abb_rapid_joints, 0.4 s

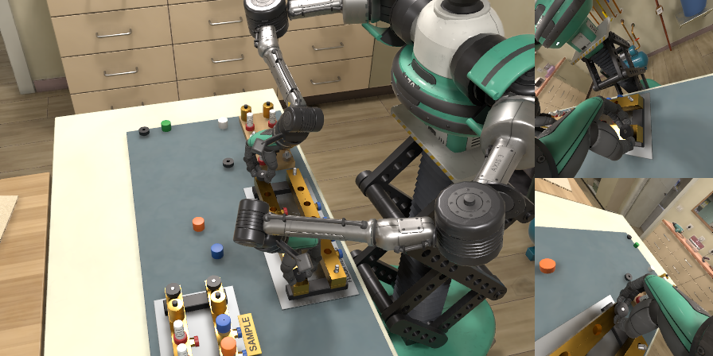R joints 89 26 -103 112 62 -112 154, 407 -95 74, 1 0 -100, 38 -92 0, 21, tips 15 28 124, 24 63 125, 7 66 126, -10 43 56, -22 42 51. L joints 84 44 -91 81 115 -98 -121, 438 201 73, 1 -2 -100, 92 40 0, 21, tips 17 -28 124, 24 -63 126, 6 -64 125, -10 -43 56, -22 -42 51. Torso joints 263. Base. Camera 746 888 945, -26 -72 -65, -94 34 0
T_ROB_R: MoveAbsJ [88.9,26.1,-102.5,112.3,62.0,-111.9,154.3], vmax, fine, tool0;
T_ROB_R: g_MoveTo 21.1;
T_ROB_R: Set_thumb [14.6,28.3,124.2];
T_ROB_R: Set_index [24.3,63.2,125.0];
T_ROB_R: Set_middle [6.6,65.5,126.0];
T_ROB_R: Set_ring [-10.2,42.7,56.0];
T_ROB_R: Set_little [-21.9,42.1,50.6];
T_ROB_L: MoveAbsJ [83.5,44.1,-90.7,80.6,115.0,-97.5,-120.6], vmax, fine, tool0;
T_ROB_L: g_MoveTo 20.9;
T_ROB_L: Set_thumb [16.9,-27.5,124.0];
T_ROB_L: Set_index [24.5,-62.6,125.6];
T_ROB_L: Set_middle [6.1,-64.4,124.7];
T_ROB_L: Set_ring [-10.5,-42.7,55.9];
T_ROB_L: Set_little [-22.0,-41.5,50.8];
Set_torso [263.3];
Set_base [0.0,0.0,0.0];

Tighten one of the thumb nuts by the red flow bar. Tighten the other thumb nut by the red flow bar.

T_ROB_R: MoveAbsJ [96.5,36.1,-112.4,126.8,45.2,-92.9,124.0], vmax, fine, tool0;
T_ROB_R: g_MoveTo 31.9;
T_ROB_R: Set_thumb [15.7,20.9,124.3];
T_ROB_R: Set_index [24.2,70.8,125.7];
T_ROB_R: Set_middle [6.5,71.9,125.8];
T_ROB_R: Set_ring [-10.2,41.8,57.0];
T_ROB_R: Set_little [-21.2,41.3,51.3];
T_ROB_L: MoveAbsJ [80.1,56.4,-87.7,90.6,119.3,-76.2,-89.6], vmax, fine, tool0;
T_ROB_L: g_MoveTo 31.5;
T_ROB_L: Set_thumb [15.4,-20.7,124.0];
T_ROB_L: Set_index [23.7,-70.5,125.0];
T_ROB_L: Set_middle [6.1,-70.7,124.7];
T_ROB_L: Set_ring [-10.5,-41.7,57.9];
T_ROB_L: Set_little [-21.3,-40.7,51.3];
Set_base [0.1,0.0,0.0];
